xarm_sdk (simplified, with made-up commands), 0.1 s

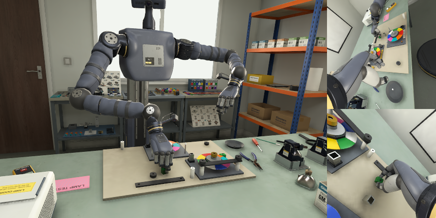R 530 -136 32, 0 0 -100, 100 0 0, 5, tips 15 33 125, 15 63 126, 6 43 75, -10 40 66, -21 39 59. L 401 269 187, 0 0 -100, -34 94 0, 35, tips 15 -22 124, 24 -71 126, 6 -72 125, -10 -40 66, -21 -39 59. Base. Camera 1148 -489 444, -85 47 -24, 47 88 3
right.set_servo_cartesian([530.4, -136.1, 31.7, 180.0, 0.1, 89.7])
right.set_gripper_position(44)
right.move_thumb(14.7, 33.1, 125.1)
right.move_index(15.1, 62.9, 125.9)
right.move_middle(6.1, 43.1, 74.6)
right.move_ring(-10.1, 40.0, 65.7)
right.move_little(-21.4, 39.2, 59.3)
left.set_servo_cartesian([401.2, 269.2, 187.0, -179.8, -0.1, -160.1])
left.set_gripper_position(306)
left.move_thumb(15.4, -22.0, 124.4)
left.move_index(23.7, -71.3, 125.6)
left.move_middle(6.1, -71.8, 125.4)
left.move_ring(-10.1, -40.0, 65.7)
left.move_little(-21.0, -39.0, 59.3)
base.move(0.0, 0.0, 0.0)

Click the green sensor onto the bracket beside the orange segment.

right.set_servo_cartesian([530.5, -136.3, 31.4, 180.0, 0.1, 89.7])
right.set_gripper_position(0)
right.move_thumb(15.8, 45.1, 120.1)
right.move_index(17.1, 50.9, 120.9)
right.move_middle(6.1, 43.1, 71.6)
right.move_ring(-10.1, 40.0, 62.7)
right.move_little(-20.4, 39.2, 56.3)
left.set_servo_cartesian([401.3, 269.3, 186.8, -179.8, -0.1, -160.1])
left.set_gripper_position(303)
left.move_thumb(15.4, -22.3, 124.4)
left.move_index(23.6, -71.2, 125.6)
left.move_ring(-10.2, -40.0, 65.6)
left.move_little(-20.6, -39.0, 59.5)
